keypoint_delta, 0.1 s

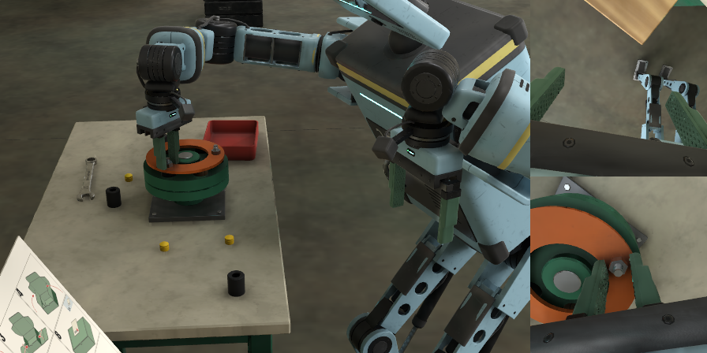R -212 685 1482, -1 100 1, -62 0 -79, 25. L 216 567 1021, 0 100 0, -43 0 90, 110. Base. Camera 817, -1 44 90, 100 2 0

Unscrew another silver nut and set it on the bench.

R500500500513500484487500517 L500500500
